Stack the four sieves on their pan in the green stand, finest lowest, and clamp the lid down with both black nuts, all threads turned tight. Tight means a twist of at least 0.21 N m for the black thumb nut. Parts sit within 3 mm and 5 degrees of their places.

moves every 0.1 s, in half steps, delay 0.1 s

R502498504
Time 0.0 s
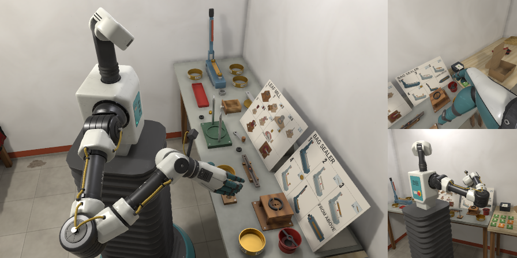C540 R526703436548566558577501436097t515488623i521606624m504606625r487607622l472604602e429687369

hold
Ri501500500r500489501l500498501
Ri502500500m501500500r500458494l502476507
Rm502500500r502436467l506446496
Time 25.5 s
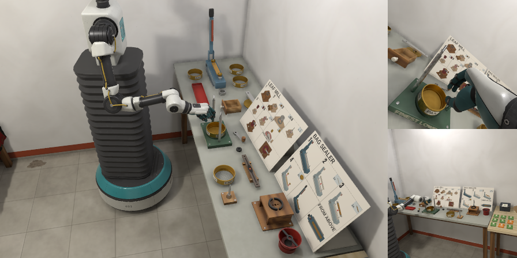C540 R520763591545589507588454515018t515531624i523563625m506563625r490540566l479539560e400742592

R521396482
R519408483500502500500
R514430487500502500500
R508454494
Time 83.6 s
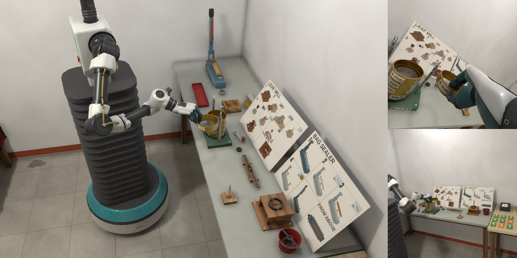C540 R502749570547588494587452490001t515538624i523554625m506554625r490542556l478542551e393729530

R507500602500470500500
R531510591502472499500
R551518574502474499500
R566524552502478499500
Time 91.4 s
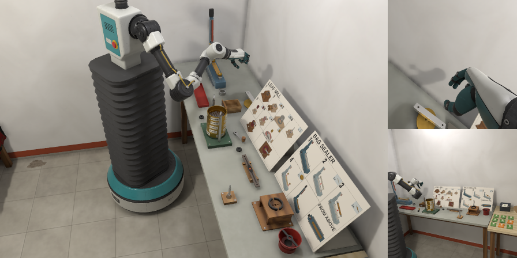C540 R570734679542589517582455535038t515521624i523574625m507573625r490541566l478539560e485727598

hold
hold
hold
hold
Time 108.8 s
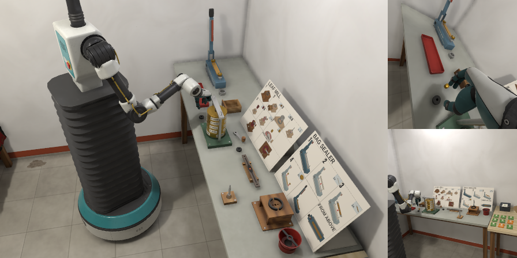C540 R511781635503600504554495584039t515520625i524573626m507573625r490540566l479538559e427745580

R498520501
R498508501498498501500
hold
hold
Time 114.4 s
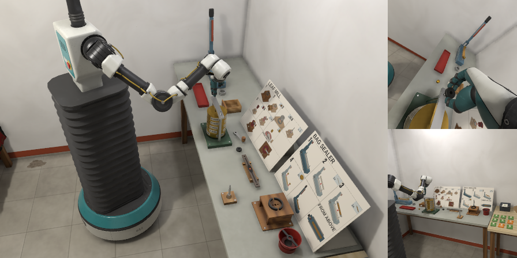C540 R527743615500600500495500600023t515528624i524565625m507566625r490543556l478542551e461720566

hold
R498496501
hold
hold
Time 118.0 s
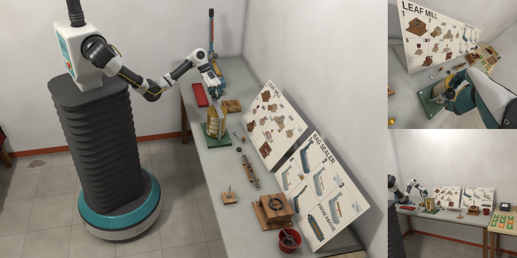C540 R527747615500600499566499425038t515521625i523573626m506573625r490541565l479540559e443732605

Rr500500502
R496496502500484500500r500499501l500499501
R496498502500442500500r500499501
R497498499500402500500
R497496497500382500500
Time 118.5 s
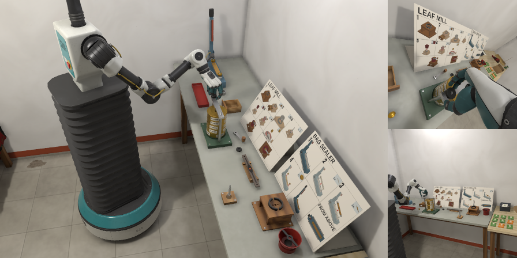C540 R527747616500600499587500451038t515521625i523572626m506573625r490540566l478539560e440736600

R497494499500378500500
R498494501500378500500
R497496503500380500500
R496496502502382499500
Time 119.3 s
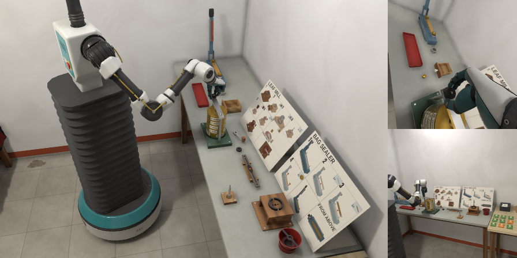C540 R526747615501600498546501589028t516525625i523567626m506569626r490540566l478539560e451729562

R499494503503398501500t499504500i500494500m500494500
R499494503503476501500t499499500i500498500m500495500
R498496501503560501500t500504499i500497499m500499499
R497496497502610499500t500510498i500496499m500499499r500500499l501500499
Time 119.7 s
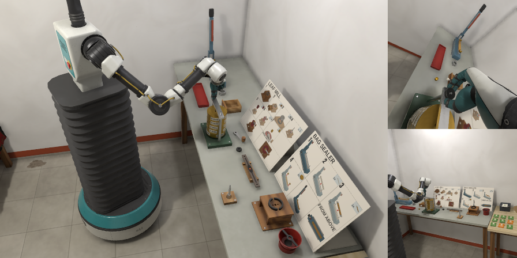C540 R527747616500600499525501597026t515524625i524565626m506564626r490540566l478539560e455726562

R495496498502620499500t501515496i499494498m500498498r500500497l501500497
R496496502502620499500t502514497i499492498m500495498
R499496503500620500500t503511497i498491497m500494497r500500497
R499496503499618498500r500500497l501501497
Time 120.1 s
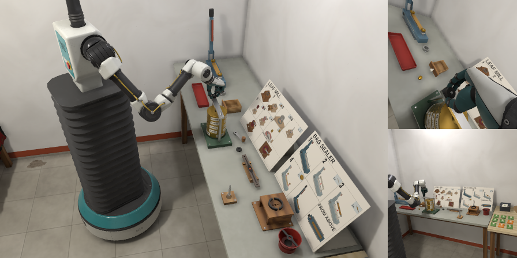C540 R527747615500600501587500550023t514528624i525565626m506566625r490540563l479539557e444736570

R499496503497618499500m500494498
R497494503497618499500t503512497r500500497
R496494502498620501500t502510498i499494498m500496499l500500498
R496494502498622501500t501504499i500498499m500499499r500501500l500499500
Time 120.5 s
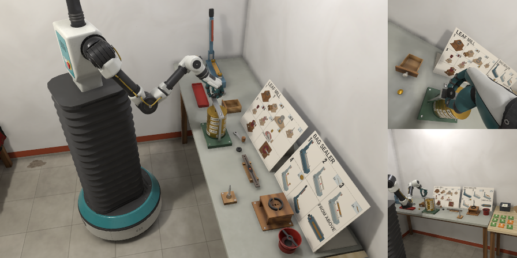C540 R527747615500600501596500472024t515527624i524565626m506565625r490540560l479540554e439738594

R497494503498612501500t500499500i500501500m500501500r500500502l500500501
R497494503497540499500t500497500i500503500m500503500r500500502
R497494503498454501500t500495500i500505500m500505500
R496496500498394501500t501494500i500508500m500507500r500500502l500500502
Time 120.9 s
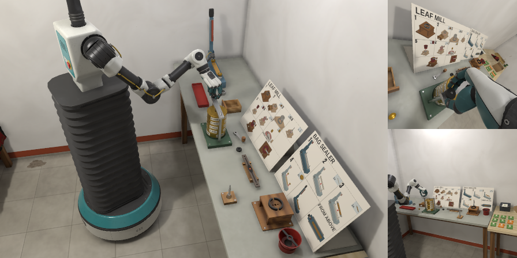C540 R527747616500600500583500444030t514524624i524568626m506568625r490540561l479540555e440735601

R495496498498380501500t500496500i500506500m500505500
R497496499500378500500t501499500r500501503
R499496503500380500500i499500500r500500502l500500502
R497498503500382500500r500500502
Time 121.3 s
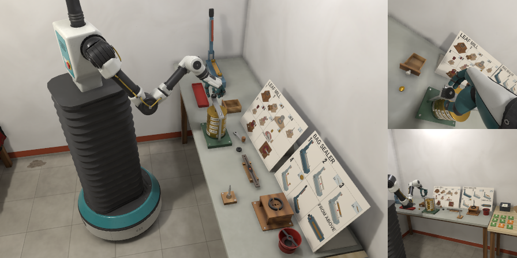C540 R527747615500600499598500521038t515520624i524573626m506573625r491540564l479539557e441738580

R495498504500382500500t500503500i500497500m500498500r500500502l500500502
R496496502501380502500t500505500i500494500m500495500
R498496501501378502500i500494500
R498494501501378502500t500504500i500494500m500495500
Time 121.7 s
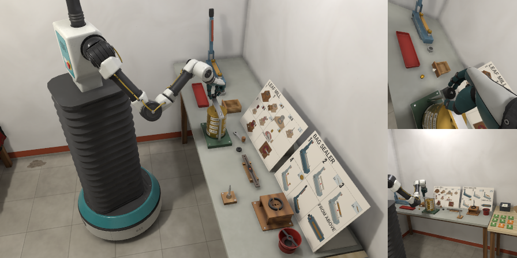C540 R527747615501600498553501585030t515525624i524568626m506569625r491540566l478539559e450730562

R498496501501382502500t500504500i500494500m500495500
R499494503503444501500t500504500i500494500m500495500
R499494503503530501500t499500500i500497499m500499500
R496496500503596501500t499506498i499497498m500499499r500500499
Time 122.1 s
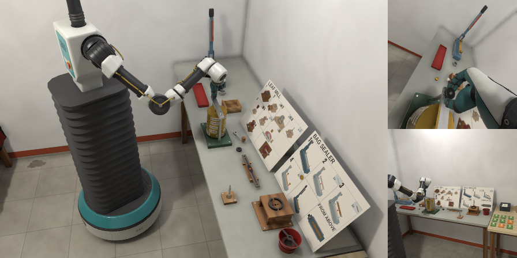C540 R527747616501600499518501598025t515525625i524565626m506565625r491540566l478539559e456725563

R495496498502620499500t501511497i499496498m500498498r500500497l500500498
R496496502502620499500t503513497i499494499m500495498l501500497
R497496503500620500500m500494498r500500497
R497494503499618498500t503510498i499493498r499500497l501501498
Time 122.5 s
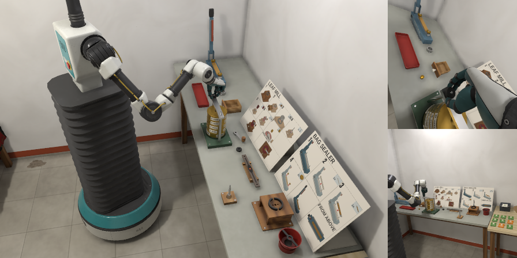C540 R527747615500600500583500556024t514527624i524565626m506566625r491540563l479539557e445735568

R497496503499616498500l501500498
R499496503498618501500t504510498r500500497l500500498
R499494503498622501500l500500498
R497494503498622501500t502506499i499497499m500498499r500500499l500500499
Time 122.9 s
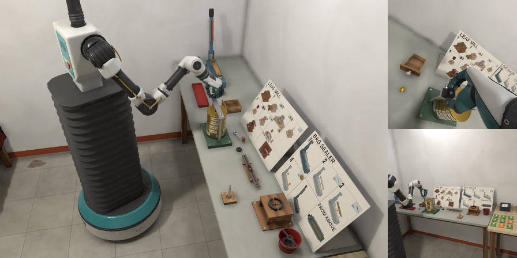C540 R527747615500600501598500480024t515526624i524564625m506565625r490540560l479540554e439738591

R497494503497622499500t499500500i500501500m500501500r500500501l500500501
R497494503497598499500t499498500i500502500m500503500
R497494503497554499500t500496500i500504500m500504500
R496496502498518501500t501494500i500508500m500506500r500500502l501500502
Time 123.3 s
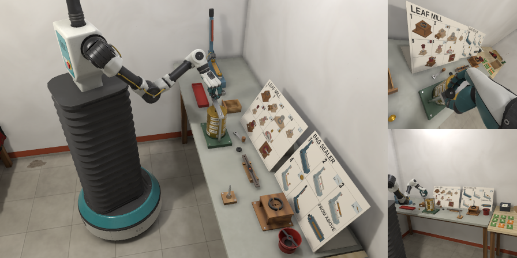C540 R527747615501600500567499426028t514525624i524567625m506568625r490540561l479540555e442732605

Rt501496500l500500502
Ri500504500r500500502
R496496502500492500500r500500502l500500502
R496498502500454500500r500500502
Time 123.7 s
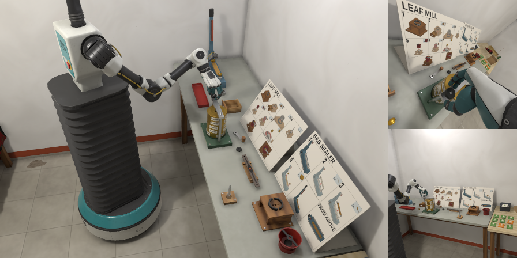C540 R527747615501600500567499426038t514521624i524573625m506573625r490540563l478540557e443732605

R498498501501412502500r500500502l500500502
R497498499498384501500i499500500r500500502
R497496499500378500500
R496496500500380500500l501499501
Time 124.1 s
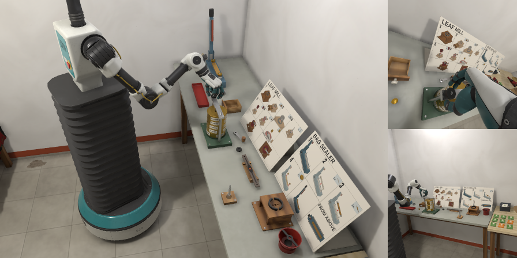C540 R527747615500600499599500484038t514520624i524573625m506573625r490540566l478540559e439738591

R498494501500382500500
R496496502500382500500
R496496502502382499500t501504500i500496500m500496500
R496496502503382501500t501505500i500495500m500495500
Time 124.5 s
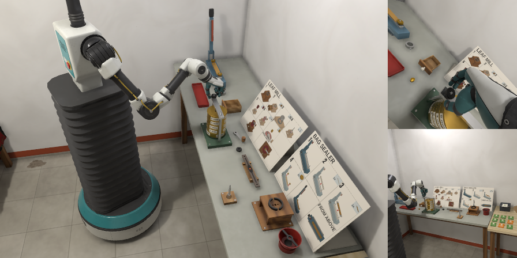C540 R527747615501600498580501559037t515521624i523573625m506572625r491540566l479539560e445735568

R498494501501380502500i500495500m500495500
R498494501501378502500t500504500i500495500m500495500
R498494501503384501500t500504500i500495500m500495500
R499494503503452501500t500504500i500495500m500495500
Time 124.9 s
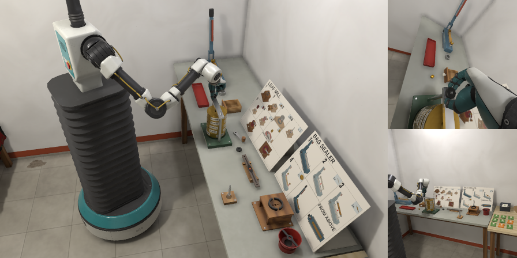C540 R527747615501600499513501599026t516526624i523566626m506566625r491540566l479539560e456725563

R498496501503540501500t499500500i500499500m500499500
R496496500501602502500t499506498i500498499m500499499l500500499
R496496500502620499500t500511497i500497498m500498498r500500497l500500498
R496496502501622497500t502512497i499494498m500494497l501500497
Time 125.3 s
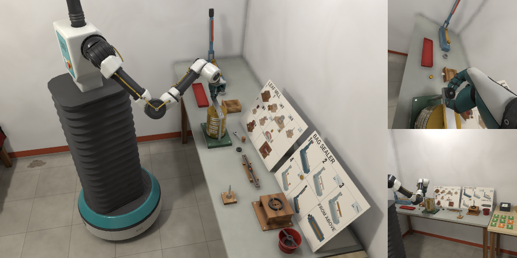C540 R527747615500600499555501583024t514527624i524566625m506566626r491540565l479539559e450730562

R499496503501620497500
R499494503500620500500t503510498r500500497l501500497
R499494503500618500500
R499494503499620498500r500500497l500500497
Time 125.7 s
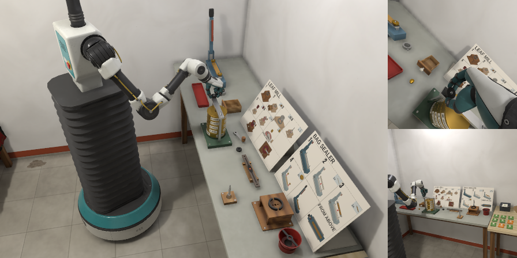C540 R527747615500600501598500519024t515527624i524565625m507565625r491540562l480539555e441739580

R496496502497622499500
R496494502497624499500t501505499i500498499m500498499r500500499l500500499
R497494503498622501500t499500500i500501500m500501500r500500501l500500501
R497494503497566499500t500497500i500502500m500503500
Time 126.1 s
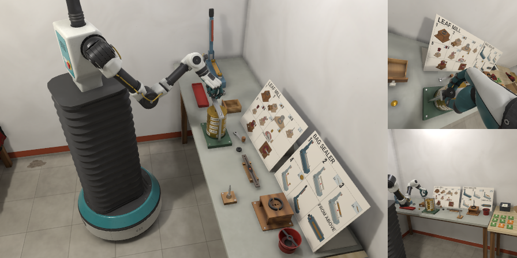C540 R527747615500600501581500442025t514527624i524566625m507566625r491540560l479539554e440735601

R498494501497478499500t500495500i500504500m500504500
R497496499498408501500t501494500i500506500m500506500r500500502l500500502
R497496497498382501500r499500503l500500503
R496496500500378500500r499501504
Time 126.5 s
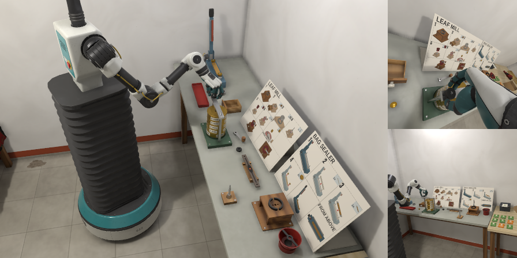C540 R527747615500600499597500476036t515521624i524572625m507572625r491539563l479539556e439738593

R496496502500382500500l500500503
R497496503500382500500r500500502
R497496503500382500500r500500501
R497496503501382502500t500505500i500495500m500495500r500500501
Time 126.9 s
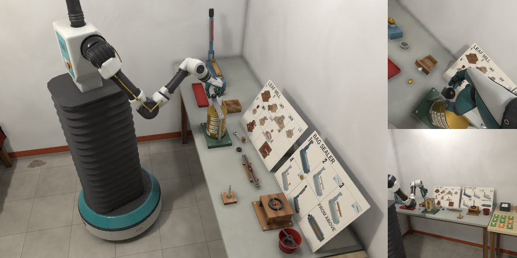C540 R527747615501600498585500552038t515520624i524573625m507573625r490540566l479539559e444736571

R498494501501380502500
R498494501503378501500m500495500
R498496501503378501500t500504500i500495500m500495500
R498494501503420501500t500504500i500495500m500495500
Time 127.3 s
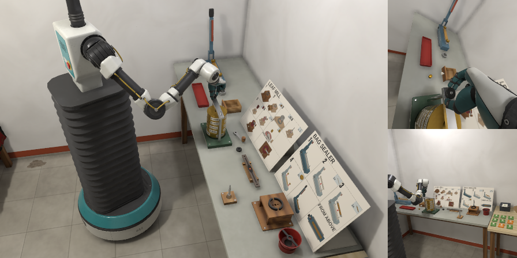C540 R527747615501600499521501598028t515525624i524567625m507568625r490540566l479539559e455726562

R499494503503504501500m500495500
R498496501501580502500t500499500i499500500m500495500
R496496500500616500500t500505499i499498499m500499499
R496496500502622499500t501510498i499496499m499497498r500500498l500501498
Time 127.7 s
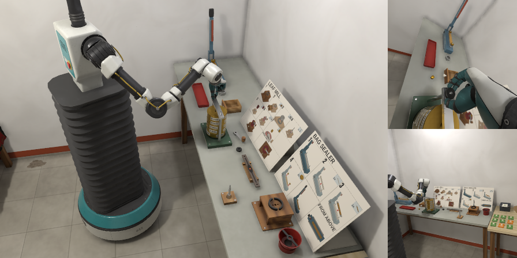C540 R527747615500600499549501587026t515525625i524566626m507565626r490540566l479539559e451729561

R496496502501620497500t502513497i499493498m499495497r500500497l501500497
R498496501499616498500m499493497l501501497
R499496503500616500500i499493498r500500497l501501497
R499496503500618500500r500500497
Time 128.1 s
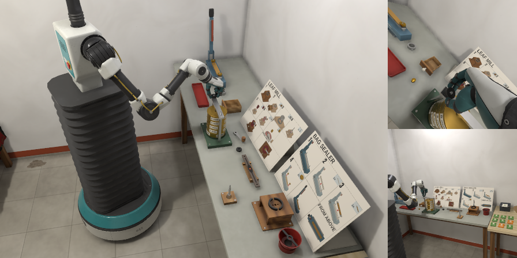C540 R527747615500600501596500526024t515527624i524565625m506565625r490540563l479540556e441738578

R496496502498620501500m500494498l500500498
R496496502498622501500t501508498i499496499m500496499l500500499
R496496502498624501500t500502500i500499500m500499500r500500501l500500501
R497494503496608500500t500498500i500502500m500502500
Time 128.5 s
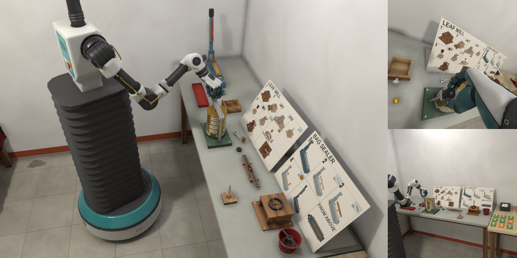C540 R527747615500600501585500448024t515526624i524565625m506565625r490540561l479540555e440736599

R497494503496568500500t500497500i500504500m500504500
Rt501494500i500507500m500507500r500500501
R496496500m500506500r500500502l500500502
Rt500497500
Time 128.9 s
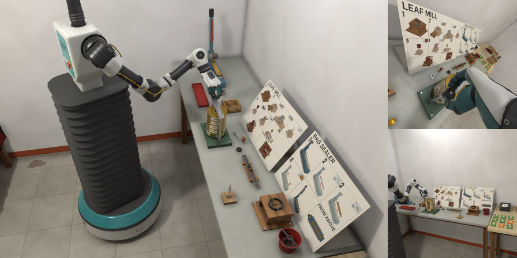C540 R527747615501600499566499425036t515521624i524571625m506572626r490540563l479540556e443732605

Rr500500502
Rr500500502l500500501
R497498503500486500500r500500502l500500501
R496498502501446502500
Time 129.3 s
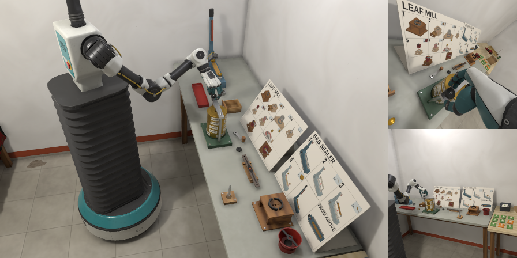C540 R527747616501600499568499427038t515520624i524573626m506573626r490540565l478540558e442732605

R497498499501406502500
R497498497500382500500l500499501
R497496499499378498500
R498496501499380498500
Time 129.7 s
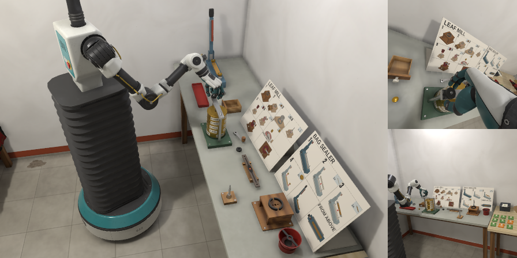C540 R527747615500600499599500487038t515520624i524573626m506573626r490540566l478539559e439739590

R498496501500380500500l501500501
R496496502501382502500
R496496502503382501500t500505500i499494500m500494500
R496494502503380501500
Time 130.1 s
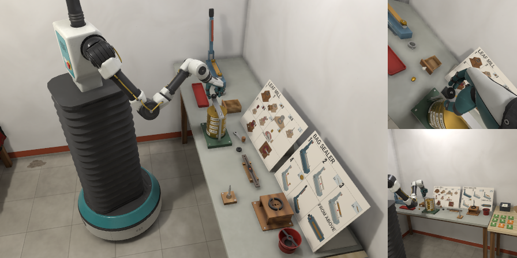C540 R527748615500600498578501562037t515521624i524572626m506572626r490540566l479539560e445735568

R498494501503380501500t500505500i500494500m500494500
R498494501501378502500t500504500i500494500m500494500
R499494503503392501500t500504500i500494500m500494500
R499494503503468501500t500500499i500498500m500499500
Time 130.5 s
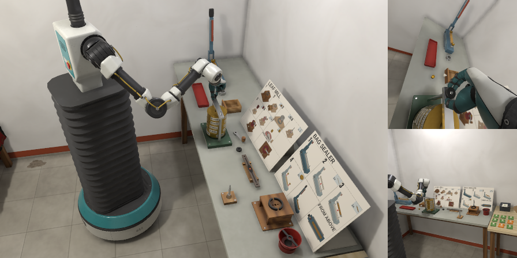C540 R527747615501600499511501599025t515525625i524565626m506565626r490540566l479539560e457724564

R498496501503554501500t500505499i499498499m500499499l500500499
R495496498500610500500t500511497i499497498m500497497r500500497l500500497
R495494498502622499500t501514497i499495498m500495497
R496496502501620497500t503511497r500500497
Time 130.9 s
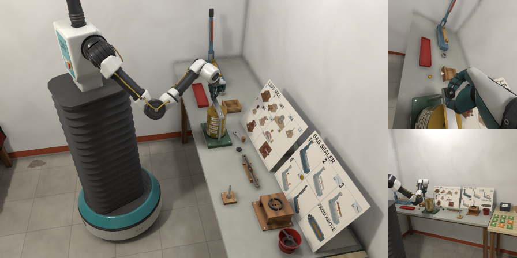C540 R527747615500600499559501581024t513527624i524566625m506566625r490540564l479539558e449731562

R497494503501618497500t503509498i499493498m500493498r500500497l501501497
R497494503500618500500m500494498r500500497
R497494503500620500500r500500497
R497494503497620499500t503510498r500500497l500500498
